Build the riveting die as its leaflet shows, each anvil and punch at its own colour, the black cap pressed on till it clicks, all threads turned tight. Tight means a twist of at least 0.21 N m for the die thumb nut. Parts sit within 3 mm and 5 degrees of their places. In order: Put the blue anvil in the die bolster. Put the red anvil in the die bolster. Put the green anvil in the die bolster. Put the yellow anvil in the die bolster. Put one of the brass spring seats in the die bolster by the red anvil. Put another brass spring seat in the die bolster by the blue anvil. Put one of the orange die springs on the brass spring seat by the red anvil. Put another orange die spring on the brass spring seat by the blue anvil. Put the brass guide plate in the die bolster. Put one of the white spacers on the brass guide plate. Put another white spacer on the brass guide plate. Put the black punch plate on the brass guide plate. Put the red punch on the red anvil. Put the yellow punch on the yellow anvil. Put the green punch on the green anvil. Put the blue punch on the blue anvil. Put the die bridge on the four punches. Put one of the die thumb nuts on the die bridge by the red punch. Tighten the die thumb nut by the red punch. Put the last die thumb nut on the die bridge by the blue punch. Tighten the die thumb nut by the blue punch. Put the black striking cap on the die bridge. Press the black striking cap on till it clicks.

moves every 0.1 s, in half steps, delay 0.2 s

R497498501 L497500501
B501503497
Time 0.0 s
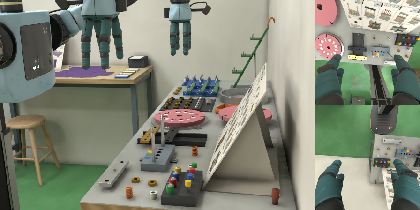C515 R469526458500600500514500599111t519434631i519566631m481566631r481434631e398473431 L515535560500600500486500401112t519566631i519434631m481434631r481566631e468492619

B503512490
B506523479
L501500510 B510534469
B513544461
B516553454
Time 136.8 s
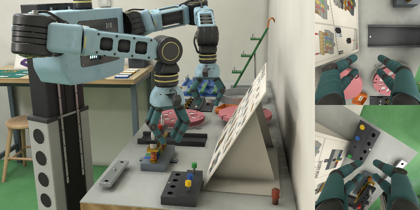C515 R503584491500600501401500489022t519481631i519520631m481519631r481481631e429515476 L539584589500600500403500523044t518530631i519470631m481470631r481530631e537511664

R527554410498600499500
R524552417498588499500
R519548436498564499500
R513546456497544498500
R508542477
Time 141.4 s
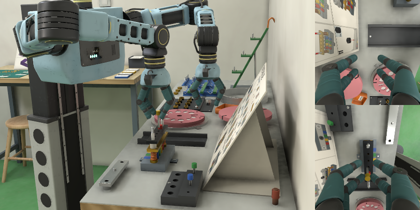C515 R495579535500600499403500523022t519481631i519520631m481513630r481487630e442509483 L539584589500600500403500523044t518530631i519470631m481470631r481530631e537511664

hold
hold
R498504503
R498510503
R498514503
R498514503
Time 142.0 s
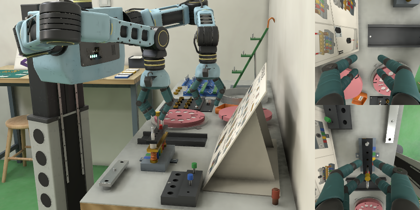C515 R495580536500600500403500522022t519481631i519520631m481513630r481487630e442509483 L539584589500600500403500523044t518530631i519470631m481470631r481530631e537511664

R497514501
R497514501
hold
hold
hold
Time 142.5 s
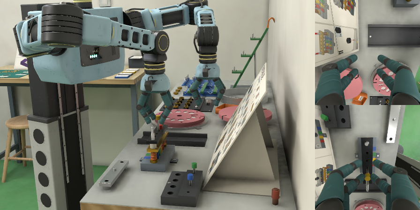C515 R495583537500600500403500522022t519481631i519520631m481513630r481487630e443511483 L539584589500600500403500523044t518530631i519470631m481470631r481530631e537511664

hold
R497506501
R497514501
R497522501
R497526501
R497526501
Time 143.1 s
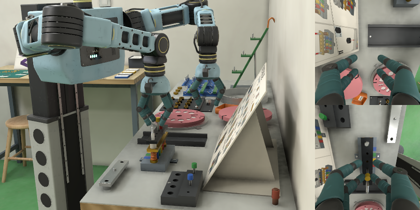C515 R495585537500600500403500522022t519481631i519520631m481513630r481487630e443512483 L539584589500600500403500523044t518530631i519470631m481470631r481530631e537511664

R497526501
R498522499
R498518499
hold
hold
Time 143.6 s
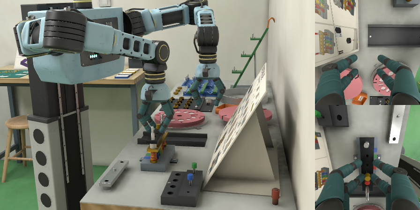C515 R495590536500600500403500522022t519481631i519520631m481513630r481487630e444514483 L539584589500600500403500523044t518530631i519470631m481470631r481530631e537511664

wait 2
Rm500496499r500504499
R497496501m500499500r500501500
R497484501t500499500i500501500m500501500r500499500
R501472498501502498500i500499500
R515466488501510498500
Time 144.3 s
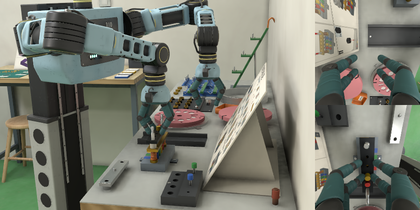C515 R495590536500600500403500522022t519481631i519520631m481514630r481486630e444514483 L539584589500600500403500523044t518530631i519470631m481470631r481530631e537511664

R535468473500522500500i500499500
R557478447500538500500
R571490420500550500500
R577504392500556500500m500488497e498504499
R567516374500556500500m500497498r500496500
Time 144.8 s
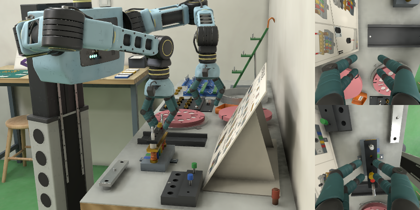C515 R500585532500600500406500535023t519480631i519519631m481524632r481486630e444513483 L539584589500600500403500523044t518530631i519470631m481470631r481530631e537511664

R552526364498554499500t500501500m500502500
R538534364497550498500m500504501r500496501
R526544375497542498500r500497501
R516554393498532499500
R508562426498520499500
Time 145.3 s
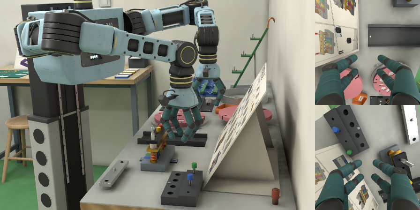C515 R513589507499600501426499567022t519481631i519519631m481518631r481482631e443516482 L539584589500600500403500523044t518530631i519470631m481470631r481530631e537512664

R503564456498512499500m500501500
R499556480
R497542493
R498524499
R497512501
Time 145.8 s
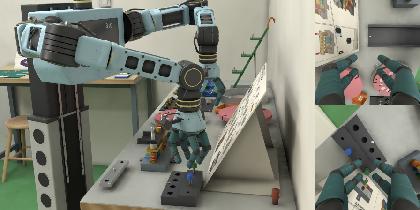C515 R515601495499600501434499575022t519481631i519519631m481519631r481481631e443522482 L539584589500600500403500523044t518530631i519470631m481470631r481530631e537512664

hold
hold
hold
Rm500497501r500503501
Rm500493498r500507498
hold
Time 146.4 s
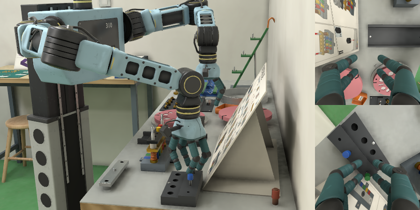C515 R515603495500600500434500575022t519481631i519519631m481519631r481481631e443523482 L539584589500600500403500523044t518530631i519470631m481470631r481530631e537512664

Rm500493498r500507498
Rm500494498r500506498
Rm500494498r500506498
hold
hold
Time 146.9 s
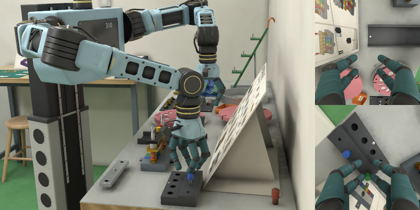C515 R515603495500600500434500575022t519481631i519519631m481513630r481487630e443523482 L539584589500600500403500523044t518530631i519470631m481470631r481530631e537512664

hold
R497488501
R497478501
R497466501
R496460502
R493448507500496500500
R488440518500490500500
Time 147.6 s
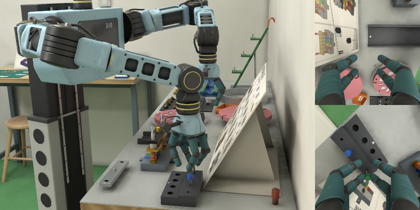C515 R515599495500600500434500575022t519481631i519519631m481513630r481487630e443521482 L539584589500600500403500523044t518530631i519470631m481470631r481530631e537512664

R474432543500478500500
R458430570500466500500
R442434594500454500500e472458491
R432440609500446500500
R428448615502442501500
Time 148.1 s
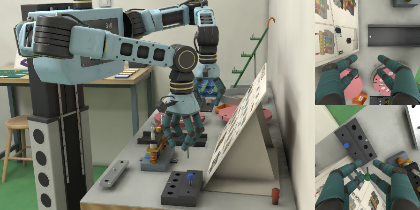C515 R509586504501600500423501564022t519481631i519519631m481513630r481487630e438515480 L539584589500600500403500523044t518530631i519470631m481470631r481530631e537512664

R428458615501442503500
R436468604501448503500
R447480587501456503500
R462496561502468501500
R474508538502480501500
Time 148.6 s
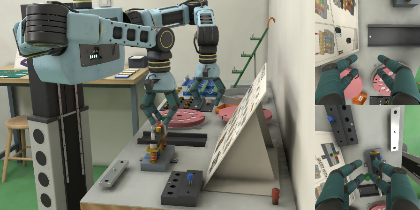C515 R496578525501600499405501531022t519481631i519519631m481513630r481487630e436509480 L539584589500600500403500523044t518530631i519470631m481470631r481530631e537511664

R486512522
hold
R495504504502498501500
hold
hold
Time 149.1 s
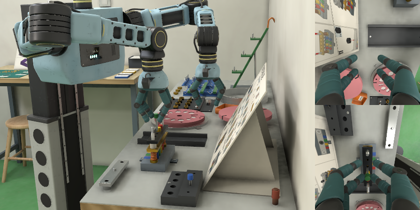C515 R493579530500600500403500523022t519481631i519519631m481513630r481487630e437510480 L539584589500600500403500523044t518530631i519470631m481470631r481530631e537511664

hold
R497504501
R499508502
R499512502
R497514501
R497514501
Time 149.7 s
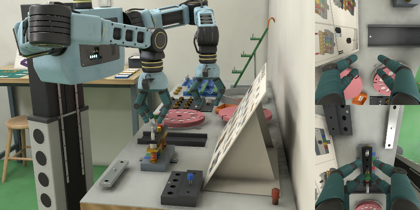C515 R493580530500600500403500522022t519481631i519519631m481513630r481487630e438510480 L539584589500600500403500523044t518530631i519470631m481470631r481530631e537511664

R497514501
hold
hold
hold
hold
